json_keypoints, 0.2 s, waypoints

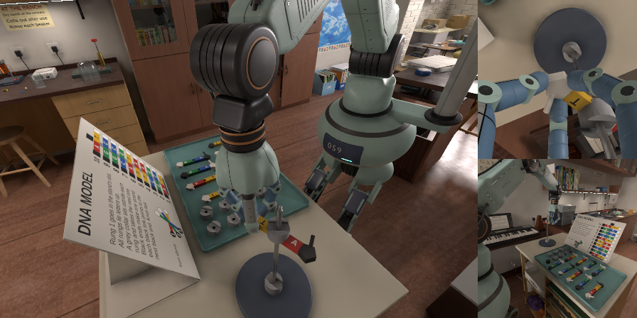R 578 101 206, -3 6 -100, -32 95 6, 19, tips 0 -17 146, 16 9 146, -14 9 146. Base. Camera 754 290 520, -51 -62 -60, -75 66 -5
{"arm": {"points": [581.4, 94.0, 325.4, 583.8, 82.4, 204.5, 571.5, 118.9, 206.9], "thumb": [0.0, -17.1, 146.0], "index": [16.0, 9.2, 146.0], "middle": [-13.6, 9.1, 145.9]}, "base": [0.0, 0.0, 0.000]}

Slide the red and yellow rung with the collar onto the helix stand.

{"arm": {"points": [581.2, 93.9, 299.5, 581.4, 89.4, 179.0, 574.0, 112.0, 180.5], "thumb": [1.0, -7.0, 141.2], "index": [-2.9, -2.8, 134.0], "middle": [-1.8, 5.8, 139.9]}, "base": [0.1, 0.0, 0.000]}
